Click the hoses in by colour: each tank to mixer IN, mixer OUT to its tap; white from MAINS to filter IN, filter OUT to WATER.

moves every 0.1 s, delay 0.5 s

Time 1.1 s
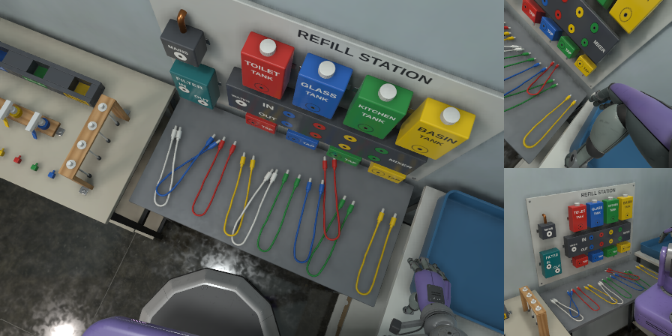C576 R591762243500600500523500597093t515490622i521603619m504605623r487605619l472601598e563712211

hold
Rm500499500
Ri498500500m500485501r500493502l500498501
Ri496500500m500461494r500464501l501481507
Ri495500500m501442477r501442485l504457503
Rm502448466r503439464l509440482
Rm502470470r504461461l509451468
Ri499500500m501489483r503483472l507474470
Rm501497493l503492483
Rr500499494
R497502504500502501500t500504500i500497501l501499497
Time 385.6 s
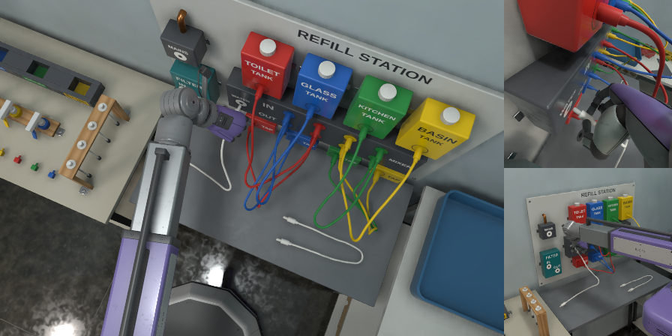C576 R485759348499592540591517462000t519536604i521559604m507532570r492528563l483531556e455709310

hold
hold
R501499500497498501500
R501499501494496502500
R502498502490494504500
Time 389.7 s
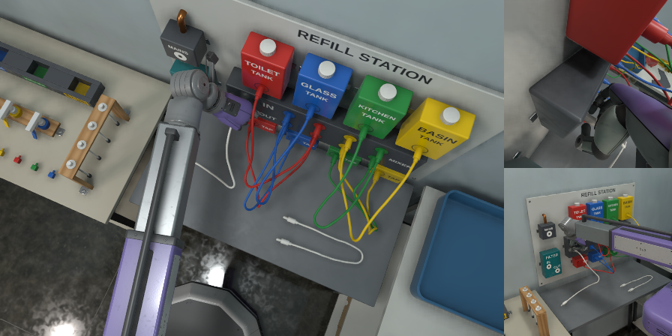C576 R487759353495595532592517465005t517530604i518565605m507535586r491530576l482531568e459708318

hold
hold
hold
Rt500503500i500497500
Rt500505500i500495499
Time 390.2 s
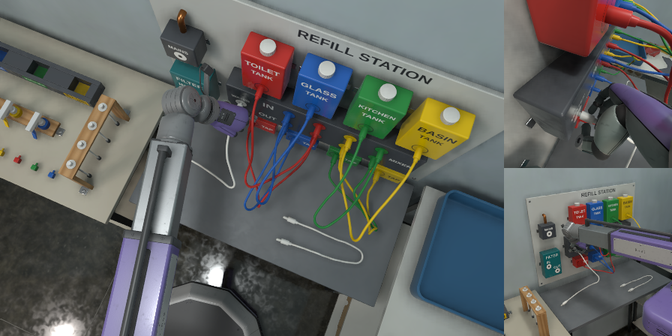C576 R487760353503588547591517462005t517530604i518565605m506536587r491531578l482532570e456711312

Ri501495499
Ri501495499
Ri500500499
Rt501506495i502491494m500500499r500499498l501500499
Rt502517489i504482487m501499496r500499496l501499496
Rt504524482i506475479m501498496l502499496
R501499500i505477481m501498496r500499496l502499496
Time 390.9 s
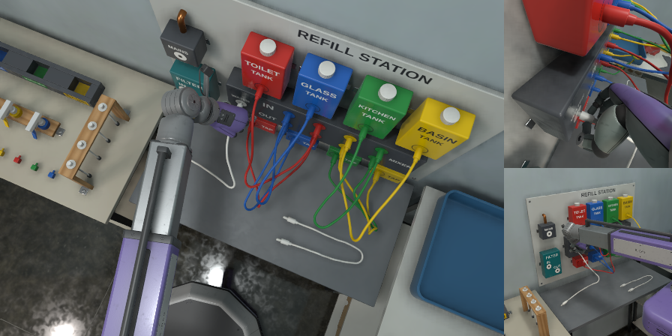C576 R487760353503588547591517462000t517534605i519562605m506536587r491531578l482532570e455711312

R501499502500501500500t504526480i506477481m500498496r500499496l502500496
R502498504500503500500t504527480m500498496r500499496l501500496
R503498507501504499500i505478482m500499496r500499496l501499496
R504499510501505499500t505526479m500499496r500499496l501499496
R504500512501505499500m500499496r500499496l500500496
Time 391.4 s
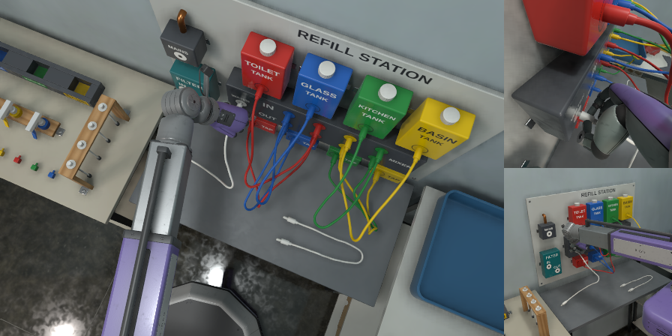C576 R487760353503588547591517462000t518535604i519558602m507534583r491530575l483531566e455711312

R504500513500505500500i506477481m500499496r500499496
R503501512500503500500m500499496r500499496
R502501509t507525479r500500496l500500499
R503501509m500500497
R504501508500499500500
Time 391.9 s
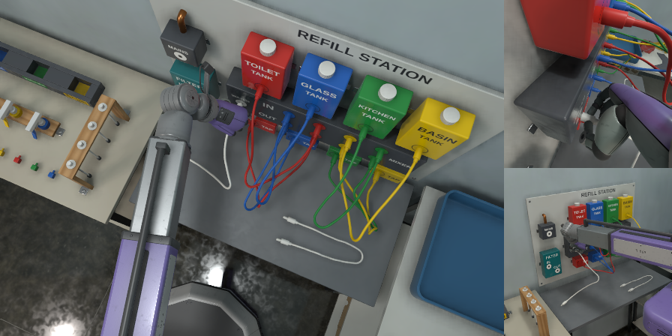C576 R488759354508587548587517454000t514537604i519558602m507532576r492529569l484530559e455711315

R504502508
R504502506500498500500m500501498r500500497
R503502504500496500500
R502502501500495500500
R500501498500496500500
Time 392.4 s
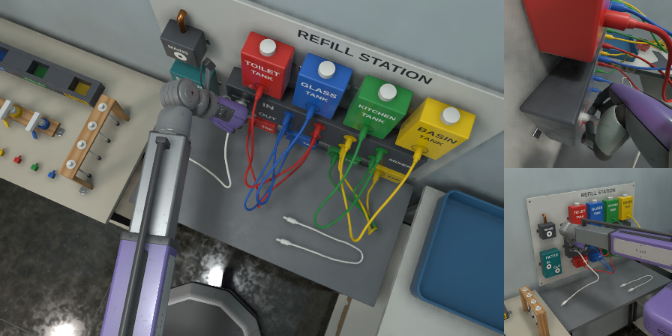C576 R488759355509587548586517453000t513538604i519559603m507531572r492528566l483531557e455711317

R499501498500497500500
hold
R500501499
hold
hold
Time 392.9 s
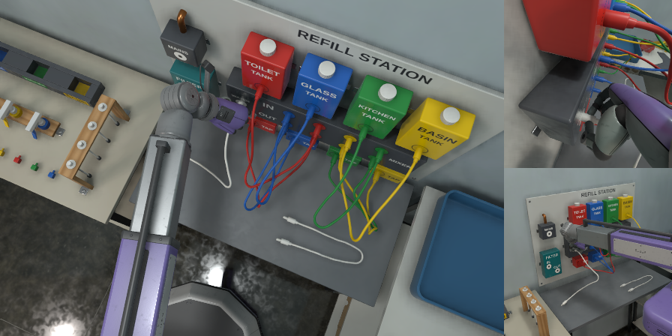C576 R488759355507587549589517457000t515537605i519558602m507532570r492528564l483531557e455711314

Rt503516490i503486491r500500499
Rt500502499i500499499r500500499
Rt500499500i500501500r499500500l500500499
Rr499500500l500500499
Rt500499499i500500501r500500499l500500501
Rt500499499i500501500r501500500l500500501
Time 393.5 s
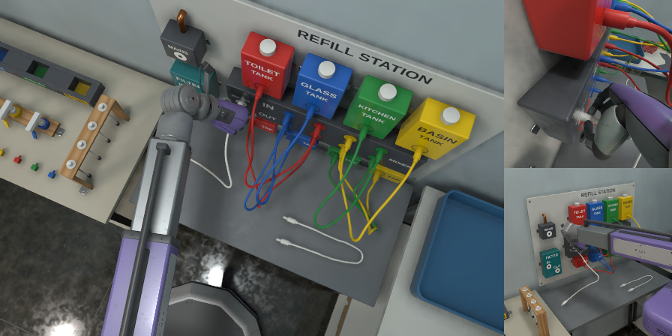C576 R488759354506587549589517458000t515536605i519560603m507532570r492528564l483531557e455711313

Rt500495501i499504501
R500500499t501492501i499507502m500501508r500500504l500500502
Rt502494499i498507502m500502509r499502509l500501509
Rt502498498i499503501m499502509l500501507
R501497498m499503509r499502508l500501507
R501493497i500498500r500501503l500501502
R500488493m500501505r500501504l500501506
R498482487500499500500i500499500m500501503
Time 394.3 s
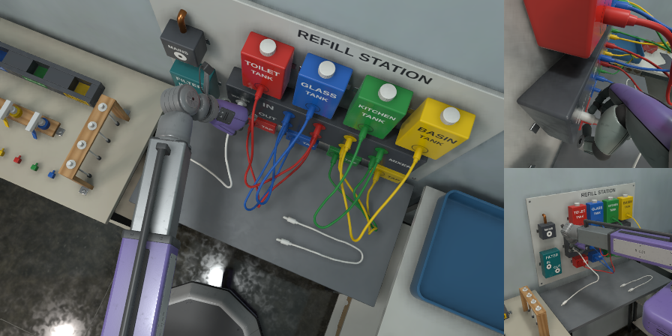C576 R488759354506587549589517458007t516528605i518567605m507533576r492528568l482531559e455711313

R493480483499496499500
R485484481497491498500m500501502
R477492483494484496500l500500501
R470502486492476494500
R465512489491470493500
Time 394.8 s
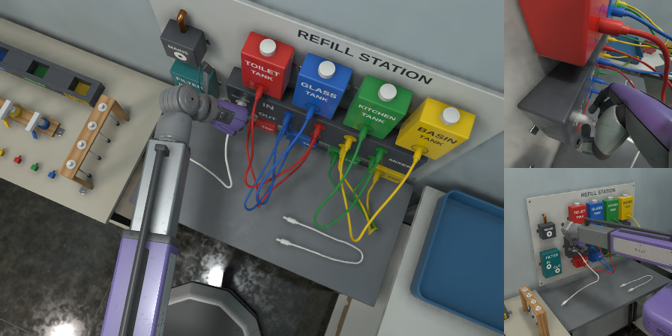C576 R487755352506587549590517459007t517529604i518567605m506536585r492531577l482532569e455708311

R464522490490468494500
R465530491490466495500
R467538494490466496500
R469545495490466496500
R470550497490467497500
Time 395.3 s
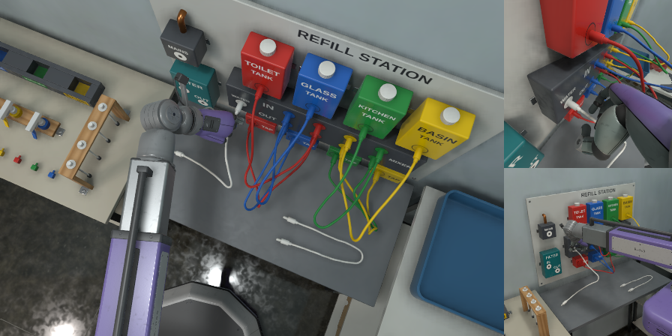C576 R475754344499592540599507488008t517529604i518567605m506536587r492531578l482532570e446707299

R470553497490466497500
R470555498490466497500
R469557498490466497500
R470557498489468497500
R473554497490471497500
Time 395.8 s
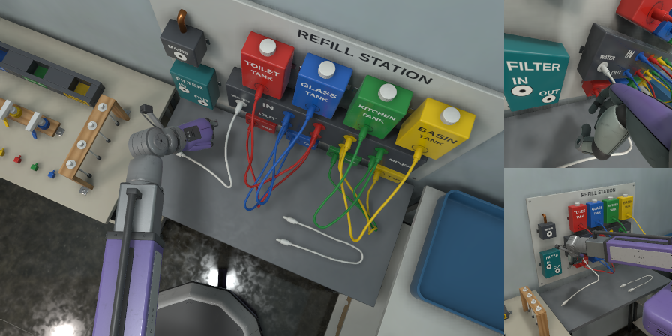C576 R457774341489598519589501545008t517529604i518567605m506536587r492531578l482532570e439722291

R480547497492477498500
R487537497495484499500
R495524498497492500500
R499512498
R501504499500500500500
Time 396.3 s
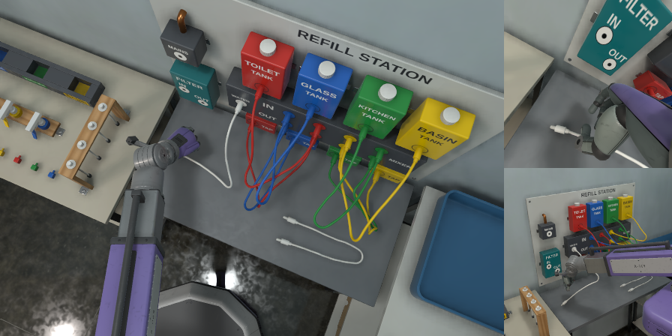C576 R442803339492600494552509585008t517529604i518567605m506536587r492531578l482532570e435742292

hold
hold
R502503501
R504507502500500499500
R505512503499500498500
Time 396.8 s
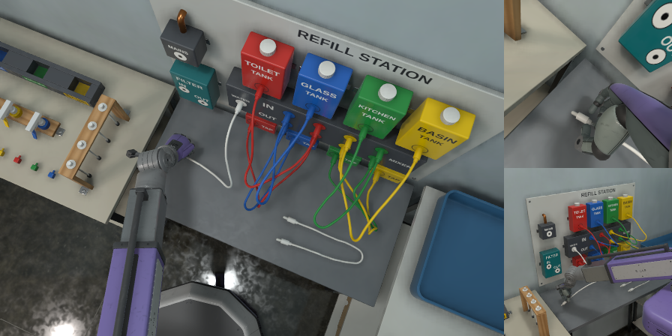C576 R439814338495599488539513591008t517529604i518567605m506536587r492531578l482532570e435751294

R504515502
R503513501
R502508500
R502503499
hold
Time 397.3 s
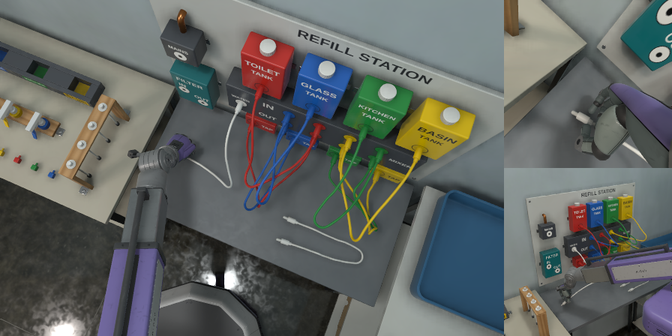C576 R440817339496599488539513591008t517529604i518567605m506536587r492531578l482532570e435754295

hold
R500499499
hold
hold
hold
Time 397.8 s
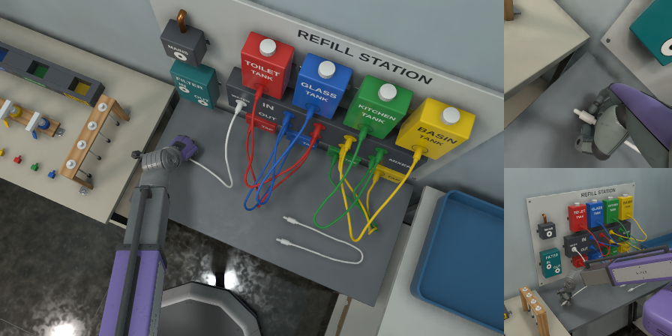C576 R441821339497599487539513591008t517529604i518567605m506536587r492531578l482532570e435758296

Rt500502500i500498500
Rt501505500i501495499
hold
Ri500495499
Rt500502500i501496499
Rt500499500i500500501
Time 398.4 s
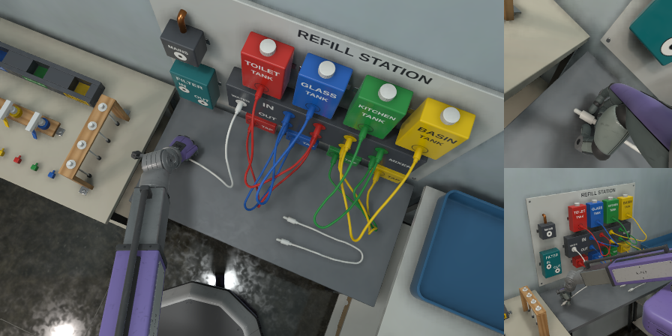C576 R441821339497599487539513591007t517529604i518566605m506536587r492531578l482532570e435758296

Rt501508495i502490494m500499498r500500497l501500499
Rt502519488i504481486m500498496r500499496l501499497
R501499499500501500500t503527482i506475478m500498496r500499496l502499496
R501496499501502500500t503526483i506477480m500498496r500499496l502499496
R501491499501503499500t504527482m500498496r500499496l502500496
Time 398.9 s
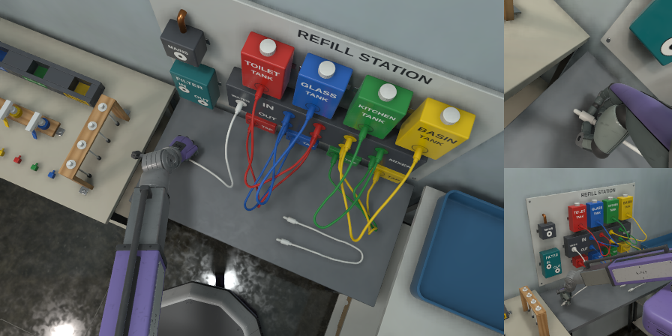C576 R441821339497599487539513591001t518533604i519561604m506536587r492531578l482532570e435758296

R501485498503507499500t505527480i505479482m500498496r500499496l501499496
R501481498504512498500t506527479i505479483m500499496r500499496l501499496
R502477498506517497500t506527478m500499496r500499496l500499496
R504476500507522496500i505479482m500499496r500499496
R505476500509526496500m500499496r500499496
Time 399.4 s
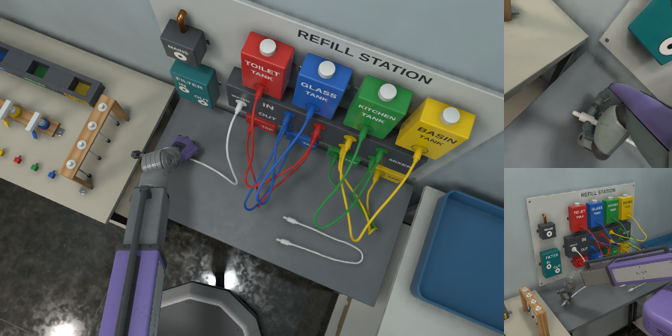C576 R441820339497599488542512590000t516535605i520556601m506534581r492530574l484531564e435756295

R505478501510528496500m500499496r500499496l500501499
R505478502511529495500
R506478504511529495500m500500497r500500497l500501499
R507479505510528495500
R509480508510529495500
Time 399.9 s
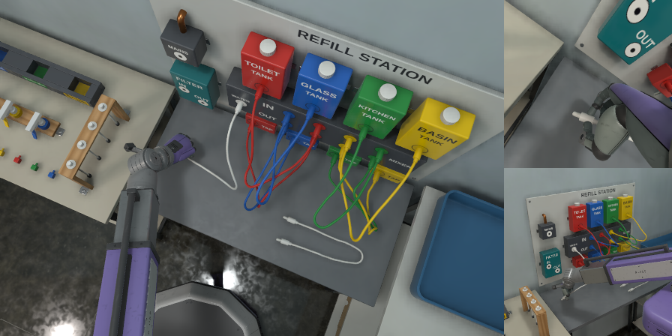C576 R442810339500600499568501573000t516536606i520557602m507532575r492528568l483530559e428750293

R511480511511529495500m500501498r500501498
R512481514511529495500
R513482516510528495500
R514483518509528495500
R515484519509525495500
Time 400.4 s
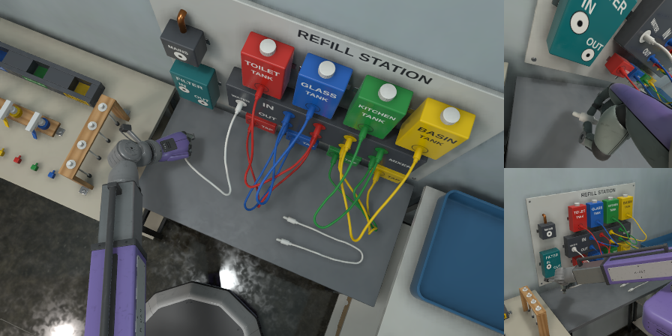C576 R446799342512598515594484530000t516536606i520557602m507532571r492528566l483531557e419746299

R514485521508521496500
R513488520506515497500
R511492518504510498500
R508495513502506499500
R505497508501503500500
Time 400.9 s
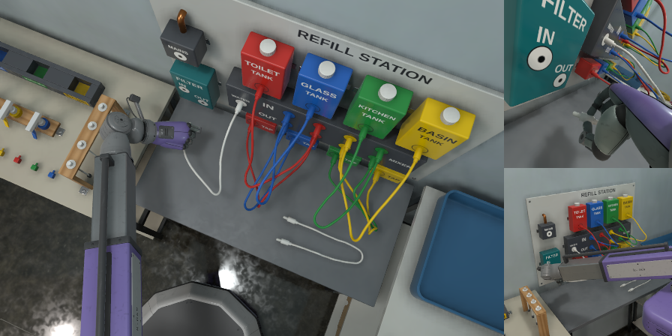C576 R453790351529593522595475480000t516536606i520557602m507533570r492529565l483531557e415744318

R503498503
hold
hold
R501499499
R502499500503499498500
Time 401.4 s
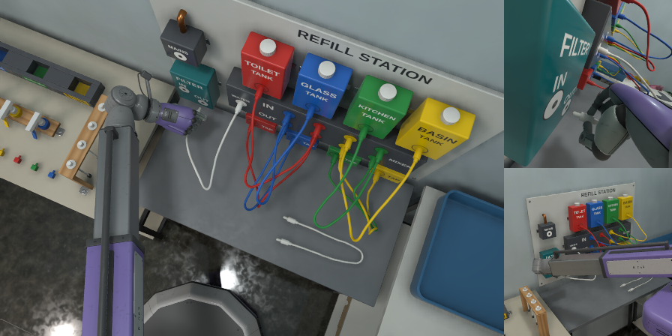C576 R457786359536591522589474463000t516536606i520557602m507533570r492529565l483531557e417743331

R503499502506499497500
R503499503508498497500
R504499503507498498500
R504499504
R504499506502500499500
R504499507
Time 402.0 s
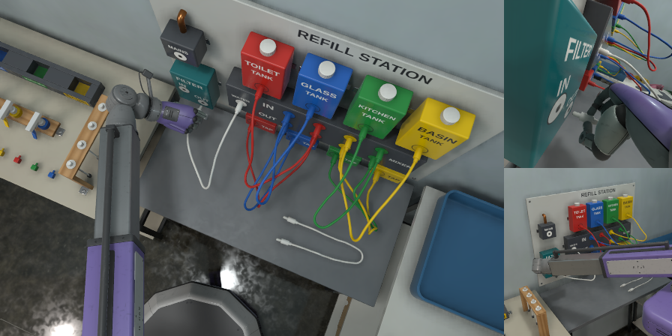C576 R458786360538589526589474462000t516536606i520557602m507532570r492529565l483531557e417744330

R504500507501501500500
R504500508501503500500
R504500510502504499500
R504500511503504498500
R505501512504505498500t508527477i506476480r499500498l501500500
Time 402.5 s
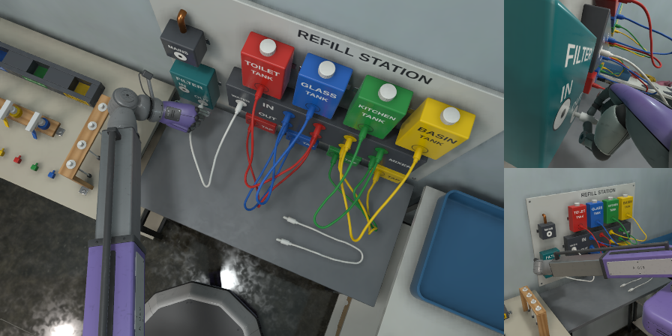C576 R459786363539586532589474462000t515536605i520557602m507532570r492529565l483531557e417745330

R505501512
R504501510501502500500
hold
R504500508
R505500508
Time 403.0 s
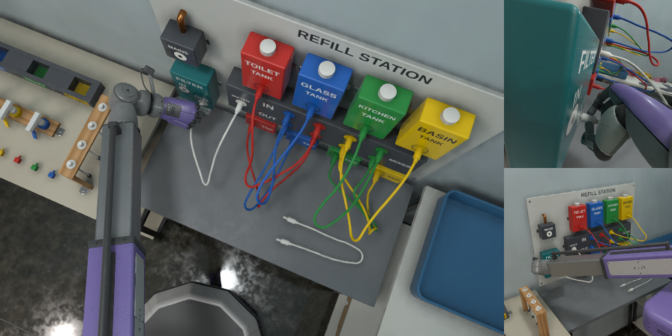C576 R461786366543584534585474455000t513537605i519558602m507533570r492529565l483531557e417747335

R506500507499498501500
R505499505498497501500
R504499502498496501500
R502499500498496500500
R501500498
R501499498499498501500
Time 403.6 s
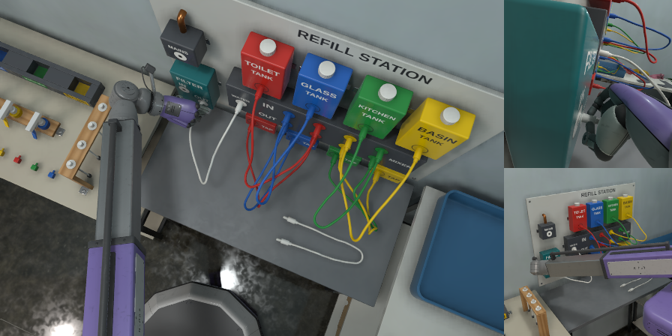C576 R461786367544583534585474453000t511537604i519558602m507533570r492529564l483531557e417747335

hold
hold
hold
Rt508527478l500500501
Rt507522482i505480485m500500503r500500501l500500502
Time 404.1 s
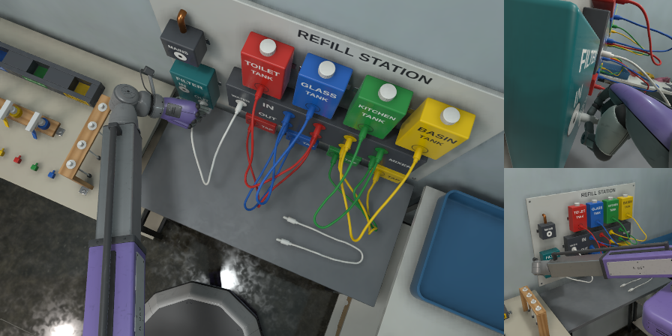C576 R461786366542584535587474458000t513537605i519558602m507533570r492529564l483531556e418746333

Rt505509492i501493496m500502506r500500505l500501509
Rt504496498i499506502m500501512r500502510l500500510
Rt503492499i498509503m500503513r500501507l500501511
Rt503492500i498509503r500501504
Rt502494500i499506502m499503506r499501503l500502505
Rt501499500i500501500r499501503l500501502
Rr499501503l500501502
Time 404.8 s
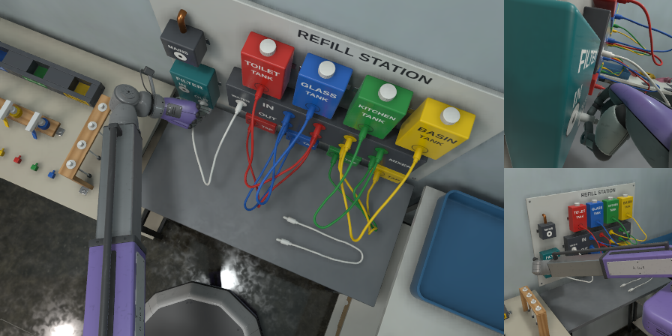C576 R460786366542584535587474459000t514536605i519559603m507533576r492529570l482531563e418746332

R500497499m500500501r500501503
R499494498
R494489496
R488484493r500500499
R481479489
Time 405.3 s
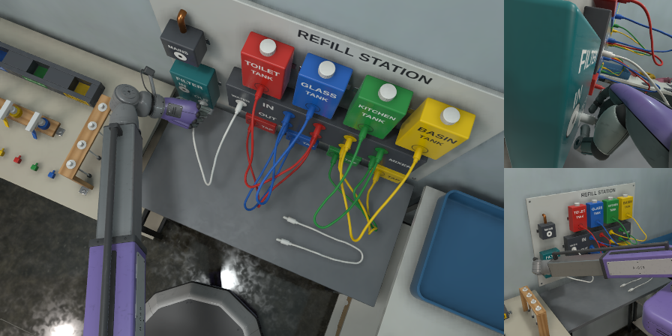C576 R461786366541584535587474459009t518528604i518567605m506537586r491531577l481532570e418746332

R475477486500499500500
R471483480499495501500
R471492474498491503500
R473504467497485505500
R476514462496480506500
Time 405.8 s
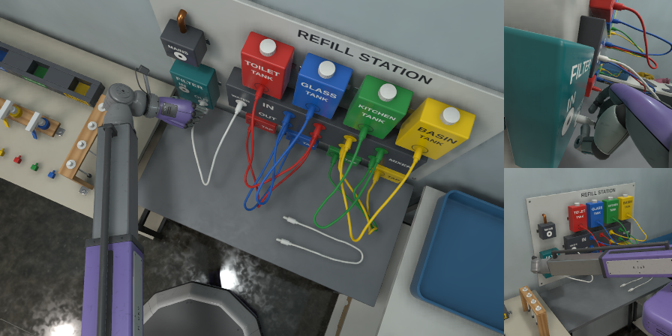C576 R456780364541584535587474459008t518529604i518567605m506536587r491532579l482532570e414741330

R478522459495476507500
R481526459494473508500
R483529462494471509500
R487530466494470509500
R490531471494470509500
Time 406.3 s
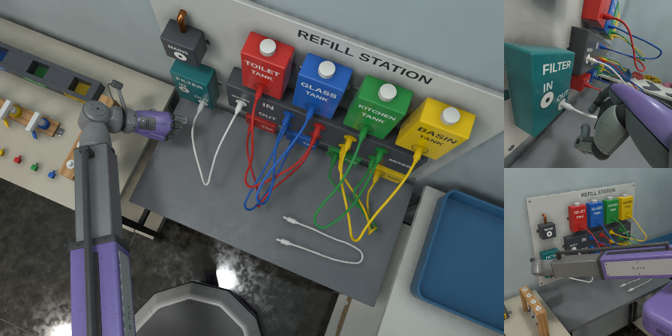C576 R441779351529588539595478478008t518529604i518567605m506536587r491532578l482532570e406737310

R492531474494469509500
R493532476493469509500
R494532476493469509500
R496529478494471508500
R499526479495474508500
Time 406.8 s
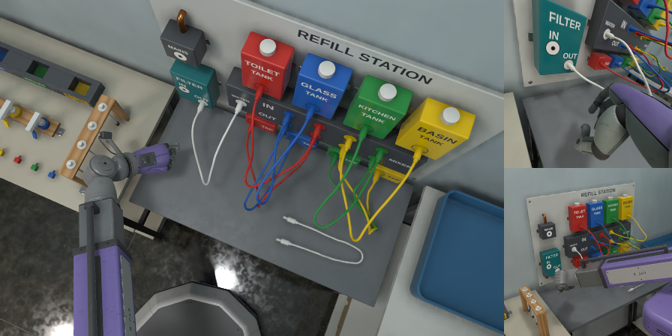C576 R432794333498593536596492528008t518529604i518567605m506536587r491532578l482532570e413743280

R506522480496477506500
R514518480497479505500
R522514480498482503500
R529511479499484502500
R534510477499485501500
